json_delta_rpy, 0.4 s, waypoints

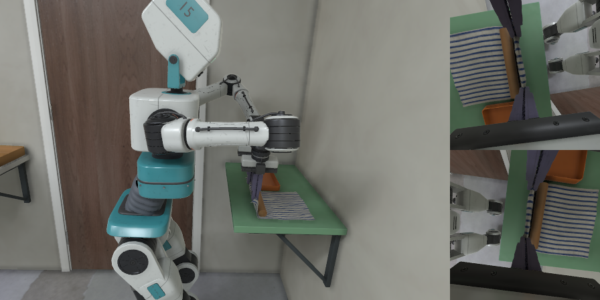R 371 -27 73, 0 13 -99, 100 -8 -1, 2. L 381 122 72, -1 0 -100, -100 7 1, 2. Base. Camera 130 -967 548, 12 95 -29, 99 -10 6

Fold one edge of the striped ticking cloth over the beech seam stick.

{"right": {"position": {"x": 45.2, "y": -3.8, "z": -3.1}, "rotation": {"roll": -0.1, "pitch": -0.1, "yaw": 0.0}, "grip": 0.17}, "left": {"position": {"x": 46.0, "y": -3.2, "z": -3.7}, "rotation": {"roll": 0.1, "pitch": 0.2, "yaw": 0.0}, "grip": 0.21}}
